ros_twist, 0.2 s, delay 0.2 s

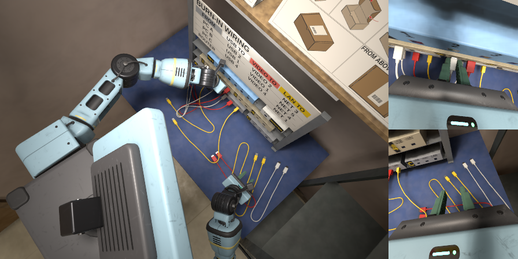R 455 -203 144, 76 -1 -65, 1 -100 2, 33. L 668 198 137, 51 -1 -86, -1 -100 0, 15. Base. Camera 225 -119 1166, 19 21 -96, 76 -65 0

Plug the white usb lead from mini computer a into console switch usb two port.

right_twist: {linear: {x: 0.000, y: 0.000, z: 0.000}, angular: {x: 0.00, y: 0.00, z: 0.00}}
right_gripper: {position: 0.033}
left_twist: {linear: {x: 0.026, y: -0.003, z: 0.000}, angular: {x: 0.00, y: 0.00, z: 0.00}}
left_gripper: {position: 0.000}
cmd_vel: {linear: {x: 0.000, y: 0.000}, angular: {z: 0.00}}
